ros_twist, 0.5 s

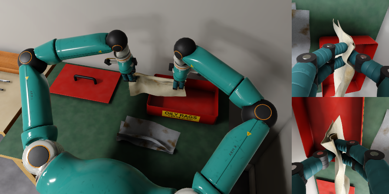R 560 -81 210, 26 5 -96, -96 -13 -26, 0, tips 0 -14 144, 12 -1 146, -12 5 144. L 533 110 207, 27 -10 -96, 95 17 25, 0, tips 0 17 144, 12 2 145, -12 2 145. Base. Camera -141 -179 924, 62 21 -75, 33 -94 1

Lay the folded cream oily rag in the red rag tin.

right_twist: {linear: {x: 0.167, y: -0.187, z: -0.027}, angular: {x: 0.02, y: -0.13, z: 0.00}}
right_gripper: {position: 0.000}
right_thumb: {thumb_x: 0.000, thumb_y: 0.000, thumb_z: 0.000}
right_index: {index_x: 0.000, index_y: 0.000, index_z: 0.000}
right_middle: {middle_x: 0.000, middle_y: 0.000, middle_z: 0.000}
left_twist: {linear: {x: 0.167, y: -0.186, z: -0.028}, angular: {x: -0.08, y: -0.17, z: 0.03}}
left_gripper: {position: 0.001}
left_thumb: {thumb_x: 0.000, thumb_y: 0.000, thumb_z: 0.000}
left_index: {index_x: 0.000, index_y: 0.000, index_z: 0.000}
left_middle: {middle_x: 0.000, middle_y: 0.000, middle_z: 0.000}
cmd_vel: {linear: {x: 0.000, y: 0.000}, angular: {z: 0.000}}
